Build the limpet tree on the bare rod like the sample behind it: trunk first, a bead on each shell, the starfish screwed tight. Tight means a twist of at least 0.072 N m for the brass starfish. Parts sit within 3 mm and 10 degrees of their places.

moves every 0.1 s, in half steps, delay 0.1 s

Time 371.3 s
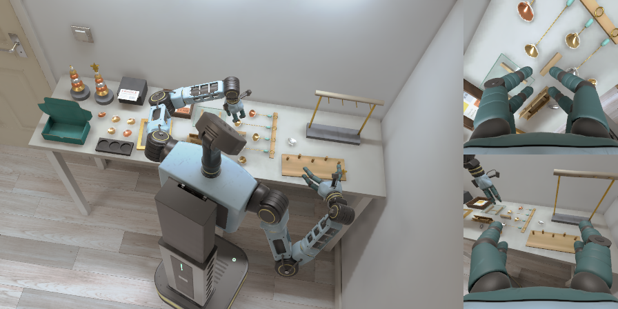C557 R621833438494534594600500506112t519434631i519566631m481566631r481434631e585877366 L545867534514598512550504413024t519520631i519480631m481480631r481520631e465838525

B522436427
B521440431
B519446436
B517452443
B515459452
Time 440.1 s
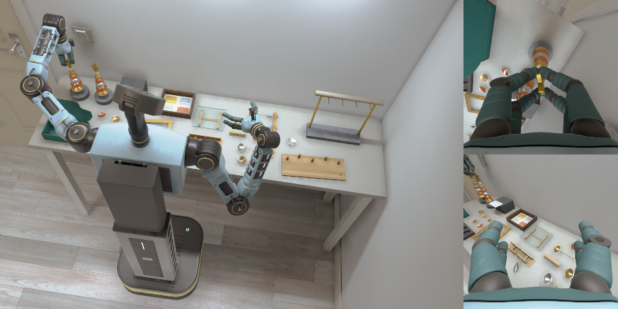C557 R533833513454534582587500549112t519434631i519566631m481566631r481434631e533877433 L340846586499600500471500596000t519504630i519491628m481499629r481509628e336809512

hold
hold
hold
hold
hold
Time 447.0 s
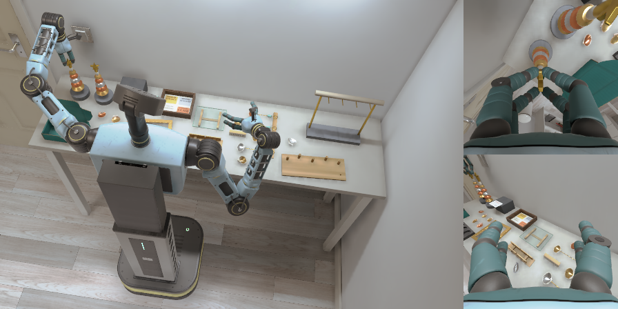C557 R533833513454534582587500549112t519434631i519566631m481566631r481434631e532877433 L340844586500600500544500410002t519508629i519490630m481492629r481510630e336808512

L500508498500546500500t500488494i500522488m500518490r500477487
hold
hold
hold
Lm500516492
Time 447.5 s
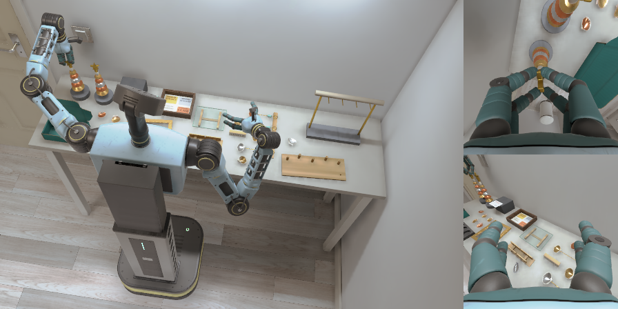C557 R533833513454534582587500549112t519434631i519566631m481566631r481434631e532877433 L340844586500600500521500402002t519506629i519488630m481494628r481510630e336809512

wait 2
L500502498t500495498i500513494m500508496r500487494
L500498498t500501500i500501500m500500499r500501500
L500496498t500502500i500498500m500498500r500502500
L500490498t500501500i500499500m500499500r500501500
L501474496t500502500i500498499m500498500r500501499
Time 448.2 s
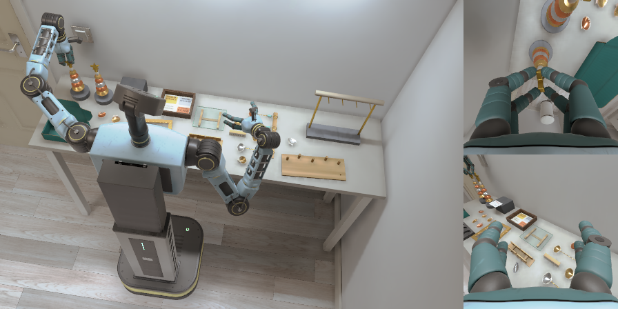C557 R533833513454534582587500549112t519434631i519566631m481566631r481434631e532877433 L340844586500600500520500402006t519508629i519486631m481492628r481513631e336808512

L500458492t500505500i500496499m500495500r500503499e506478499
L499446475t499520501i500482500m500481502r500517499
L495446452t499519502i500485501m500481503r500517501
L490458416t499515502m500484502r500513501
L484472385m500491501
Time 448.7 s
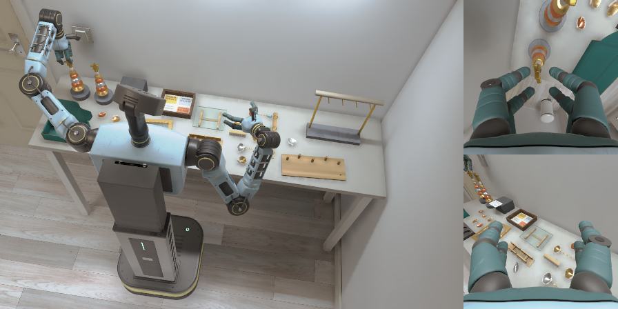C557 R533833513454534582587500549112t519434631i519566631m481566631r481434631e533877433 L340836582500600500519500402038t519526630i519472631m481476630r481528631e333806508

L482482364
L482486362
L485488381e453520409
L490492408m500499500e468510426
L495496442
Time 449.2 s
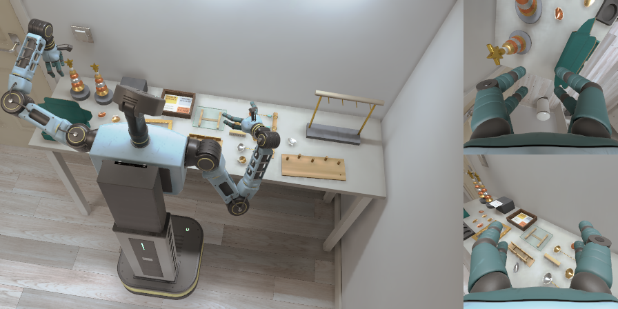C557 R533833513454534582587500549112t519434631i519566631m481566631r481434631e533877433 L336833559499600501520501402044t518530631i519470631m481470631r481531631e321810489

hold
hold
hold
hold
hold
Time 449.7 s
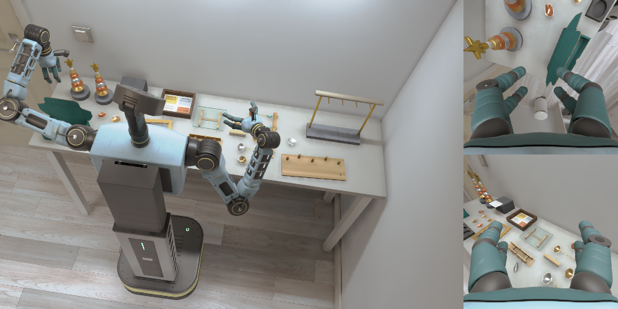C557 R533833513454534582587500549112t519434631i519566631m481566631r481434631e533877433 L336833554500600500520500402044t518530631i519470631m481470631r481531631e320810487

hold
hold
hold
hold
hold
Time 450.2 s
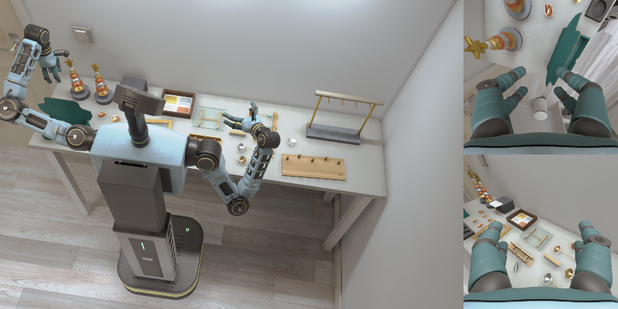C557 R533833513454534582587500549112t519434631i519566631m481566631r481434631e533877433 L336833554500600500520500402044t518530631i519470631m481470631r481531631e320810487

hold
hold
hold
hold
hold
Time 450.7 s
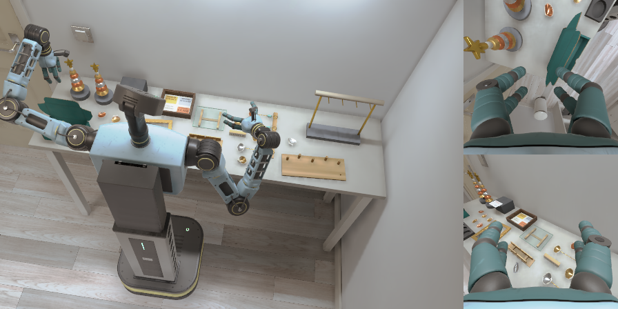C557 R533833513454534582587500549112t519434631i519566631m481566631r481434631e533877433 L336833554500600500520500402044t518530631i519470631m481470631r481531631e320810487

done
